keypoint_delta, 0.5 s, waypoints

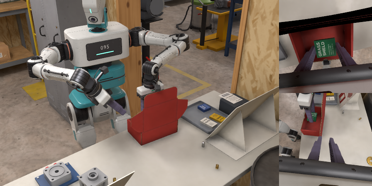R -92 726 1160, 53 77 36, 50 6 -87, 25. L 41 883 1360, 0 100 1, -87 1 -50, 65. Base. Camera 1812, -1 49 87, 100 2 0

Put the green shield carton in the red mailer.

R500500500 L478576485507499502488500492 B500500500
